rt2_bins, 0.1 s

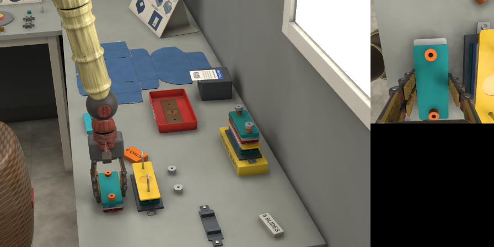R 410 27 21, 0 0 -100, 100 0 0, 55. Base. Camera 361 -1373 1059, 16 84 -51, 98 -19 -1

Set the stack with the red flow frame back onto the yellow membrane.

0 128 128 130 128 128 128 196 128 128 128
